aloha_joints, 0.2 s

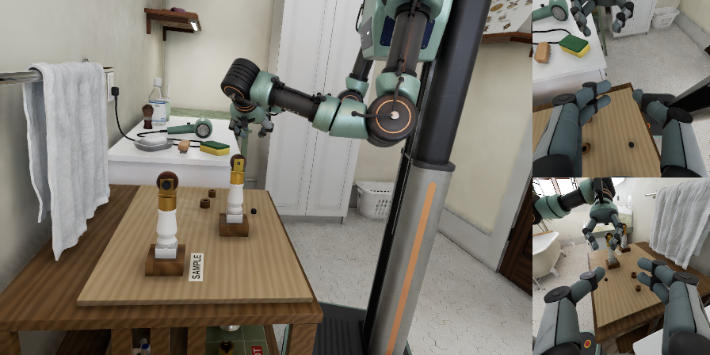R joints 3 0 87 81 -88 1, 442 -9 231, 3 99 -16, 100 -3 -1, 45, tips 0 -32 145, 12 30 146, -12 30 146. L joints -2 20 107 73 -94 13, 400 139 220, -1 -80 -61, -100 2 -2, 30, tips 0 24 145, 12 -22 147, -12 -23 146. Torso joints 849. Base. Camera 235 1079 395, 11 -95 -30, -98 -15 10
[-0.043, 0.346, 1.870, 1.273, -1.639, 0.222, 0.24, 0.000, 0.024, 0.145, 0.012, -0.022, 0.147, -0.012, -0.023, 0.146, 0.057, 0.007, 1.514, 1.414, -1.542, 0.017, 0.36, 0.000, -0.032, 0.145, 0.012, 0.030, 0.146, -0.012, 0.030, 0.146, 0.849, 0.000, 0.000, 0.000]

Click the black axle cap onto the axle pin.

[-0.059, 0.317, 1.910, 1.093, -1.690, 0.215, 0.20, 0.000, 0.023, 0.145, 0.012, -0.020, 0.146, -0.012, -0.020, 0.146, 0.057, 0.007, 1.514, 1.414, -1.542, 0.017, 0.36, 0.000, -0.032, 0.145, 0.012, 0.030, 0.146, -0.012, 0.030, 0.146, 0.849, 0.000, 0.000, 0.000]
